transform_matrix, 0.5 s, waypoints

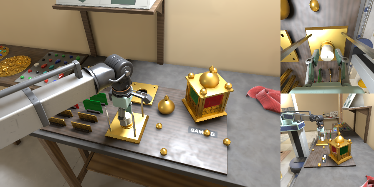R 391 596 76, 0 0 -100, 0 -100 0, 49. Camera 628 131 659, -26 70 -67, 95 30 -6
matrix: 1.000 0.000 0.001 0.391 0.000 -1.000 0.000 0.596 0.001 0.000 -1.000 0.076; gripper: 0.049

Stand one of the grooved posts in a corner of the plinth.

matrix: 1.000 0.000 0.000 0.388 0.000 -1.000 0.000 0.600 0.000 0.000 -1.000 0.131
